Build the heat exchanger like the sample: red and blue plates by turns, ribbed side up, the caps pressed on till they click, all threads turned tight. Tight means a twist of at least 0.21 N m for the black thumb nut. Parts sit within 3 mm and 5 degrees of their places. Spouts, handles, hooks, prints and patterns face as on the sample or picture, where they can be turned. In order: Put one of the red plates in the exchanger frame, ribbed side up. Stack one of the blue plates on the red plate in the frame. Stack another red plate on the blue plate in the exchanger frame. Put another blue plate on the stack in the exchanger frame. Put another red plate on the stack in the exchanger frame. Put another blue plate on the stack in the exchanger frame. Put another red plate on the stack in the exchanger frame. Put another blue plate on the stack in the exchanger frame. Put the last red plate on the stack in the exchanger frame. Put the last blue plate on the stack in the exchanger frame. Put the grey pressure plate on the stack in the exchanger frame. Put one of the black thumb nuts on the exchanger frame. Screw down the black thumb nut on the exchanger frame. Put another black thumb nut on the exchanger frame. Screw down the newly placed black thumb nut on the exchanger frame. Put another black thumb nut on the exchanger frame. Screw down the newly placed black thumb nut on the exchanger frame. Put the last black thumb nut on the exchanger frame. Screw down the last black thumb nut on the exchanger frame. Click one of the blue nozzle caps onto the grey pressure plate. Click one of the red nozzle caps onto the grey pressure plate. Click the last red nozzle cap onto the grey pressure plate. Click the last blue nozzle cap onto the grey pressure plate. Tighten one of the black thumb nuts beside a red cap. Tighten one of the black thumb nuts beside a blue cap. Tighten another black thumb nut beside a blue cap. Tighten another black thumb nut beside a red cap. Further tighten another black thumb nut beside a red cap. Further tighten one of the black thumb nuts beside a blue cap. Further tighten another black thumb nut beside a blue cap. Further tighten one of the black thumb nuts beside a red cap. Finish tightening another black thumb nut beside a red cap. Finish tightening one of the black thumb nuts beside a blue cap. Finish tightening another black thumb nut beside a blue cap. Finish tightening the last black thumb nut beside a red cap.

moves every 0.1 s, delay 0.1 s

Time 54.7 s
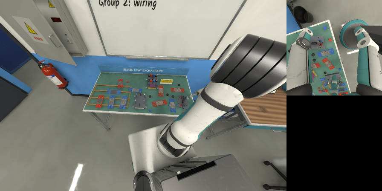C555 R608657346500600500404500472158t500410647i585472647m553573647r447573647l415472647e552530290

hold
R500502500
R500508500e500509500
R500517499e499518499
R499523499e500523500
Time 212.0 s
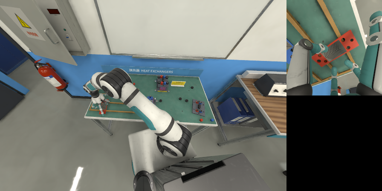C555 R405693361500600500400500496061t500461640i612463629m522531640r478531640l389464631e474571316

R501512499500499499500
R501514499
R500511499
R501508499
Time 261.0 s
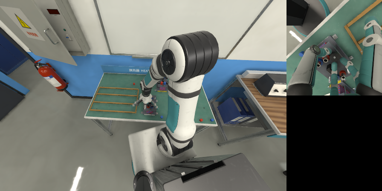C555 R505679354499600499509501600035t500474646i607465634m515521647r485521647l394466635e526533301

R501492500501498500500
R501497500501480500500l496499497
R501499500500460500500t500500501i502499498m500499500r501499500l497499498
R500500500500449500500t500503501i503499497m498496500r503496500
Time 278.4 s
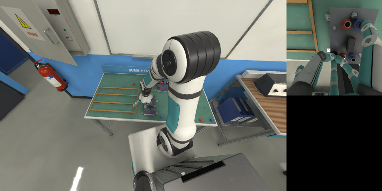C555 R505679354499600500556500417000t500494644i598468640m507504644r494506644l400467639e527532301

R501491499500488500500t500491502i511497493m502508502r497506502l490497492
R501494500500467500500t500491501i511496492m503507501r497506501l494498494
R501499500500453500500t500500501i509497492m500501500r500501500l491497492
R501500500500448500500t500507498i503499497m497496498r503496498l493498494
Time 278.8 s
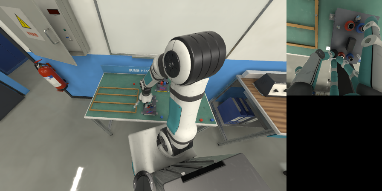C555 R505676354500600500573500432012t500486646i608465634m509511646r491512646l395466636e527531298

R501500499501448500500t500502500i503499497m499499500r501499500l493498494
R501499499501448500500t500501500
R501499499500448500500t500503498i503499497m498498499r502498499l499500499
R501500500499449500500t500500501i504499496m500500501r500500501l499499499
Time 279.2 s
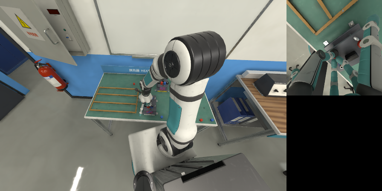C555 R505676354500600501600500503009t500489646i609464633m508510646r492510646l388464630e527531298

R501500500500449500500t500501500i503499497m499500500r501499500
R501499500500448500500t500504498i501500499m497497498r503496498l502500501
R501499499500448500500t500499500i504499496m500501500r500501500l500500499
R501500499500448500500t500502499i503499497m498498499r502498499l500501500
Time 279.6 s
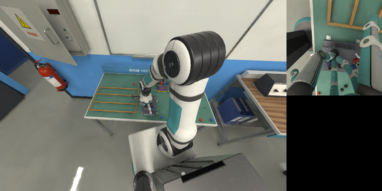C555 R505676354500600500569500572006t500491645i609465633m507509646r493509646l388463630e527531298

R501500500500448500500t500504498i500500499m496496498r504496497l504502504
R501499500500449500500t500507496i497501503m495495496r505494496l505502505
R501499500500449500500t500496502i503499497m500502501r500501501l499499499
R502500499500448500500i505498496
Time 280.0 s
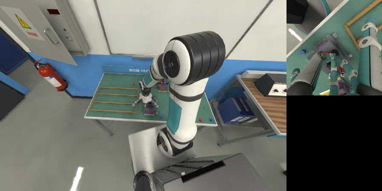C555 R505676354500600500499500600000t500494643i606466635m506507645r494507645l391465633e527531298

R502500499500448500500i505498495
R501499499500448500500i504499496
R501499500500448500500i503499497l499500499
R501499500500449500500
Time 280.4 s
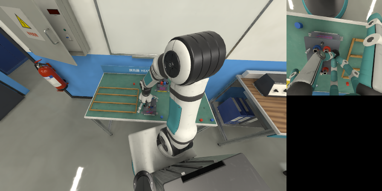C555 R505676354500600500429500571007t500489646i610464631m507509646r493509646l388463630e527531298

R501500499500449500500
R501499499500448500500
R501499499500448500500
R501499500500448500500
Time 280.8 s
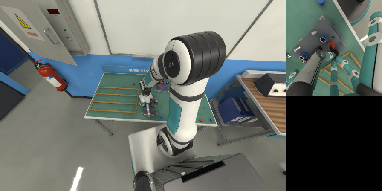C555 R505676354500600500400500501007t500489646i613463629m507509646r493509646l387464629e528531298

R501500500500448500500
R501502500500457500500
R501508499500477500500
R501511499500501500500
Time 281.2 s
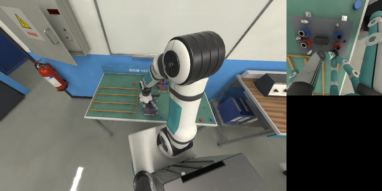C555 R505677354500600500425500434007t500489646i613463629m507509646r493509646l387464629e527532299

R501507500500527500500
R501506499500545500500t500499501
R501506499500552500500t500501500i500500501m499500500r500499500
R501506500500553500500t500504498i496501504m497498498r502497498l504501504
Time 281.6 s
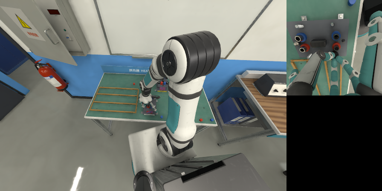C555 R505678354500600500409500459006t500489646i613463629m508509646r494509646l387464629e527532301

R501506500500553500500t500506497i494502505m496496497r503495497l506502505
R501506500500553500500i493502506l506502505
R502505500500553500500t500502499i492503506r502498499l506502505
R502504499500553500500t500499500i497501502m497501500r501500500l506502505
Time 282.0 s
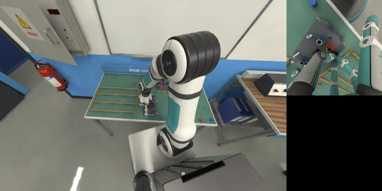C555 R505679354500600500406500534000t500494644i606465635m508506644r495506644l393465634e526532301

R502504499499553500500t500499500i501500499l506502505
R502504499499553500500
R502504499500554500500i506498496l501500501
R502504499500553500500l499500499
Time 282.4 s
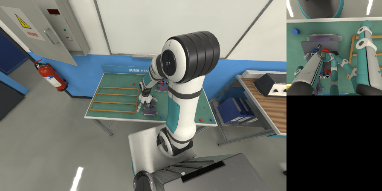C555 R505679354500600500457500590000t500493643i599468640m509505643r496506644l399467639e526532301

R503504499500553500500i506498495r500500501l497499498
R503504499500553500500l496499497
R502504499500553500500
R502504499499553500500
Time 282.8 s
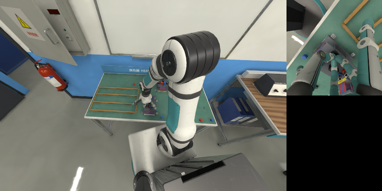C555 R505679354500600501533499595000t500493643i602467638m509504643r496505644l397467638e527532301

R502504499499553500500
R502504499500553500500
R502504499500553500500
R502504500500554500500
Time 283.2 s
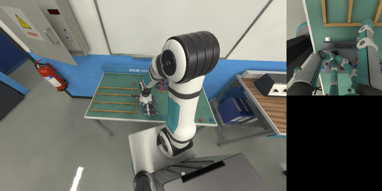C555 R505679354500600500589500545000t500493643i602467639m509504643r496505644l394466635e526532301

R502504500500554500500
R502504499500553500500
R502504499500553500500
R502504499500553500500
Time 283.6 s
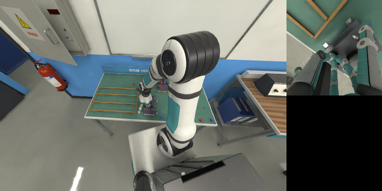C555 R505679354500600500592500460000t500493643i602467639m508504643r496505644l394466635e526532301

R502505499500549500500
R501505499500532500500
hold
hold
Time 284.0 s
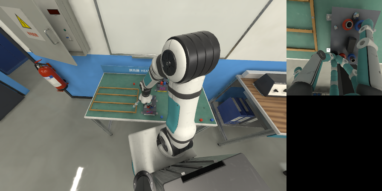C555 R505679354500600500557500418000t500493643i602467639m508504644r496505644l394466635e526532301

hold
R502497499t500500501i505498496m498502501r499501501l499500499
R502491499500497500500t500496502i506498495m500505502r497504502l497499497
R501492500500479500500t500492502m501507502r496507502l496499497
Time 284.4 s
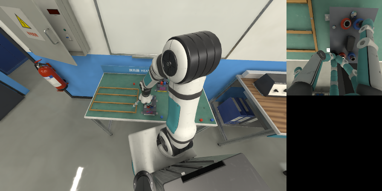C555 R505678354500600500556500417002t500492644i602467638m508506645r494506645l394466636e527532300

R501496500500460500500t500495503i510497491m499504502r499503502l493497493
R501499500500451500500t500500501i509497492m499501501r501500501
R501500499500449500500t500506498i507498494m497497498r503496498l496498496
R501500499500448500500t500502500i505498495m499499500r501499500l495499496
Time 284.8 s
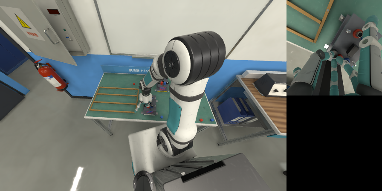C555 R505676354500600500593500462009t500488647i608465633m508511647r493510647l392465633e527531298

R501499500500448500500m499499500
R501499500500448500500i504499496
R501499499500448500500l497499497
R501500499500448500500
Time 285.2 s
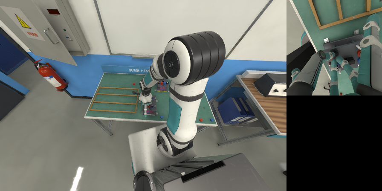C555 R505676354500600500592500539007t500489647i609464632m507509647r493509647l389464631e527531298

R501500500500449500500
R501500500500449500500
R501499500500448500500l497499497
R501499499500448500500
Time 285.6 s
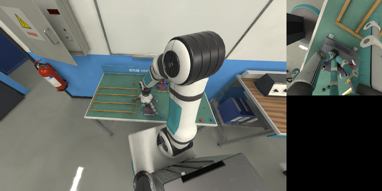C555 R505677354500600501539500592007t500489647i610464632m507509647r493509647l389464631e527531298

R501499499500448500500
R502500499500448500500l498499498
R502500500500449500500
R501499500500449500500
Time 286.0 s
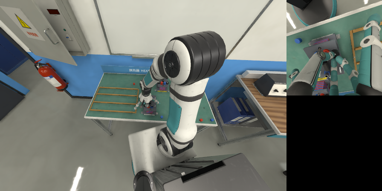C555 R505677354500600500463500593007t500489647i610464632m507509647r493509647l388464630e527531298

R500499500500448500500
R501499499500448500500
R501500499500448500500
R501500499500448500500
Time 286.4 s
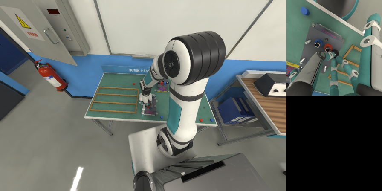C555 R505676354500600500409500540007t500489647i610464632m507509647r493509647l387463629e527531298

R501499500500448500500l501500500
R501499500500449500500
R501499500501449500500
R501500499501449500500l497499497
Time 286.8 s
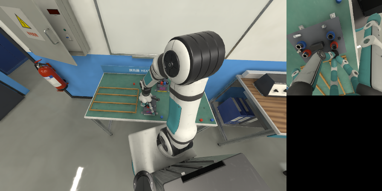C555 R505677354500600500406500465007t500489647i610464632m507509647r493509647l390464632e527531298

R501504499500463500500l496499496
R501511499l496499496
R501510500500512500500l496499496
R502507499500536500500
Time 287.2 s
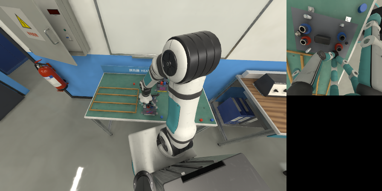C555 R505678354500600500428500431006t500489646i610464632m508509646r494509646l390464632e527532300

R502507499500549500500t500499500l496499496
R502507499500553500500
R502507500499554500500m498501501
R502507500499554500500t500499501
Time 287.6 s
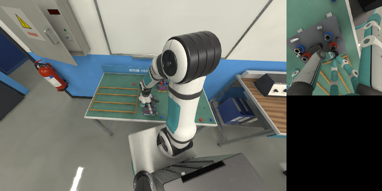C555 R505678354500600501400500494006t500489646i610464632m508509646r494509646l389464631e527532300

R502507500500553500500r498501501
R502508500500553500500t500498501m497502501
R503508500499553500500
R503508500499553499500
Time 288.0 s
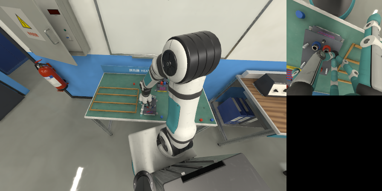C555 R504678355499600500425499566006t500489646i610464632m508508646r494509646l389464631e527532301

R503508500499553499500
R503508499500553499500m496503501
R503509499500553500500
R503509499500553500500
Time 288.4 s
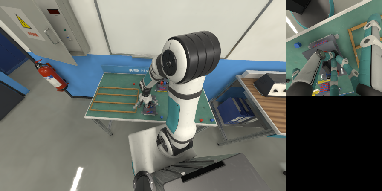C555 R504678355500600501493499600006t500489646i610464632m508508646r493508646l389464631e527532301

R503509499499553500500t500498502m496504501r498502502
R503509499499553499500r498503502
R503510499499553499500m495505501
R503510499499553500500t500498502
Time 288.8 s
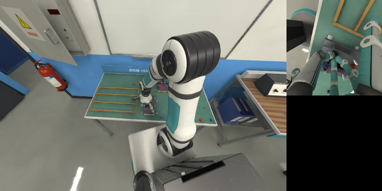C555 R504678355500600500565500576006t500489646i610464632m507508646r493508646l389464631e527532301

R503510499500553500500
R503510498500553499500r498503502
R503511498499553499500m497505502
R503511498499553500500
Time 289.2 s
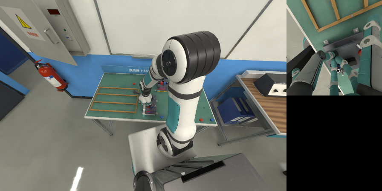C555 R504678355499600501600501509006t500489646i610464632m506509646r493509646l389464631e527532301

R503511498499553500500r499503502
R503511498499553499500r499504502
R502511498499553499500m498506501
R502511498499544499500t500497502
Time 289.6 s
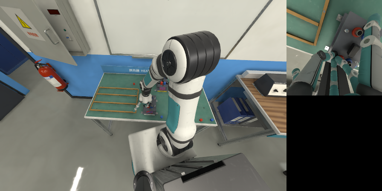C555 R505678355499600501578501437005t500489647i610464632m506508646r493509646l389464631e526532301

R502511498499523500500t500496502
R503511498499507500500m499505501
Rm499503501
Rt500495502m500501501
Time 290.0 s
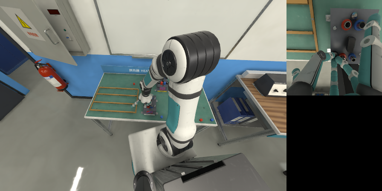C555 R505678355499600501556501417006t500490646i610464632m506509646r493509646l389464631e527532301

R502507498m501500501r500504503
R502500498
R502497498500491499500
R502497499500471500500
R502498499500455500500t500502499r500502500
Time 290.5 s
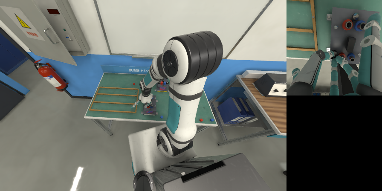C555 R505678354500600500565500424011t500485648i610464632m508509647r493512648l389464631e527532299

R501499499500449500500r500498499
R501500499500448500500t500503499r501497498
R501500500500448500500
R501500500500449500500
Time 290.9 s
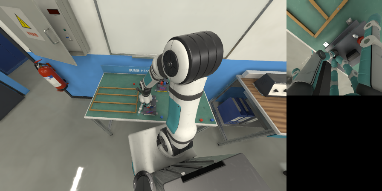C555 R505678354500600500599500489009t500488647i610464632m507509647r493511648l389464631e527532299

R501500499500449500500
R501499499500448500500
R501501500500454501500
R501508500500474501500
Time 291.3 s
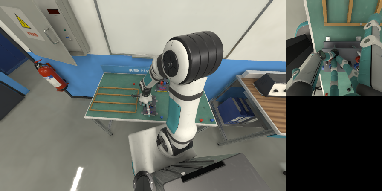C555 R505678354500600500579500561008t500488647i610464632m507509647r493510647l389464631e527532299

R501512500500498500500
R501511499500523500500
R501511499500541500500
R501511500499548500500m499501500
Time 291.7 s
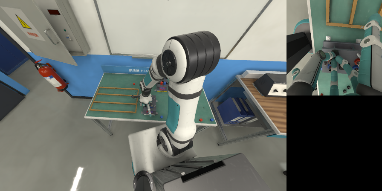C555 R505679354500600501584500554007t500489647i610464632m508509646r493510646l389464631e526532301

R501511500499549500500
R502511500500549500500
R502511500500549500500
R502511501500550499500
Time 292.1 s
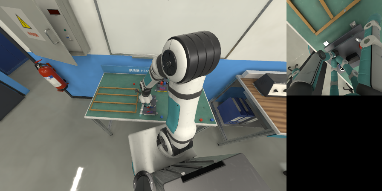C555 R505678354499600500599501486007t500489646i610464632m508508646r493509646l389464631e527532301

R502511501500550499500
R502511500500549500500m498502501r500500501
R502511500500543500500t500498501m498503501
R502510500499526499500
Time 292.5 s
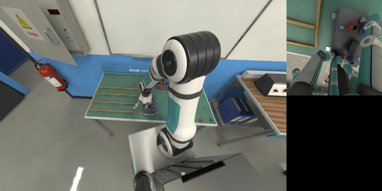C555 R505679354499600501566501425005t500490646i610464632m507508646r494509646l389464631e526532301

R502510500m498504502
Rt500497502r499501502
R502510500500501500500t500496502m498505502
Rr499502502
R502508500t500493502m500508502r497504502
R502503501t500488502m502513502r494508502
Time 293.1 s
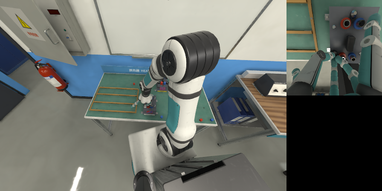C555 R505679354500600500555500416004t500490646i610464632m507507646r494508646l389464631e526532301

R502496501t500487503i504499496m503514503r493510503
R502490500t500488502m504513502r493511502
R504488500t500498500m505508502r498504500
R512492502500499500500t500500499m504502500r499502499
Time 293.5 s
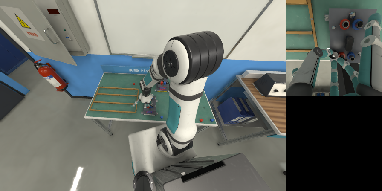C555 R505677354500600500555500416026t500478648i611464631m509519647r488516648l389464631e527531298

R523496507500498500500t500498499m505500499r498503499
R539498513500496500500t500494499m505501498r496506499
R552499518500495500500m504502499r496505500
R559500519500494500500
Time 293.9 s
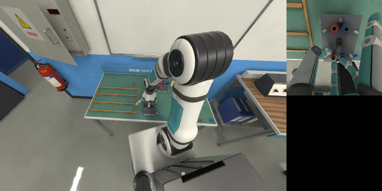C555 R515674357500600500557500418033t500475647i611464631m514521647r486520646l389464631e531531298

R561500520500494500500
R561500520501493499500
R562500520501493499500
R562500521500494499500
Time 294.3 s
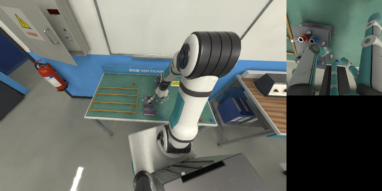C555 R540675366499600500565500424040t500472646i611464631m516523646r483523647l389464631e538532303

R561500521500494499500
R561500520500493499500
R561500520500493499500
R560502520501494499500
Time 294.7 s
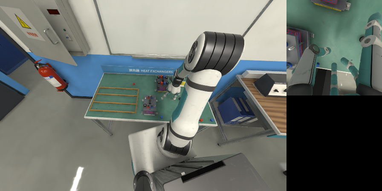C555 R566675375499600500572500430040t500472646i611464631m516523646r483523647l389464631e548536310

R556508518501494499500
R547520515500495499500
R534531511500497499500
R519537507500498499500
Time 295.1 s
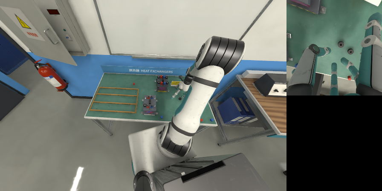C555 R590679383499600500578501437040t500472646i611464631m516523646r483523647l389464631e559544319

R508535503
R502525500
R500514499
R499505499
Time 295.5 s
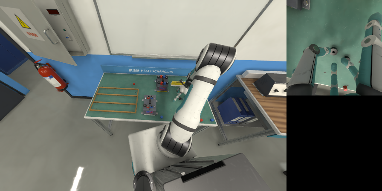C555 R595693385500600499579500438040t500472646i611464631m516523646r483523647l389464631e565552327

hold
hold
hold
hold
hold
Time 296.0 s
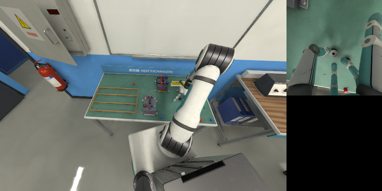C555 R595695385500600500579500438040t500472646i611464631m516523646r483523647l389464631e565553328

R499499498
hold
R499499499
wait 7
R500503498501500500500
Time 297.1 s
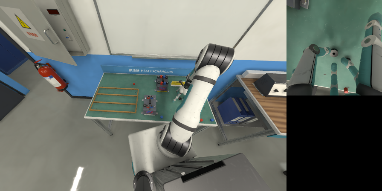C555 R595695385500600500579500438040t500472646i611464631m516523646r483523647l389464631e565553328

R500508497
R500512498
R500512499
R500510499
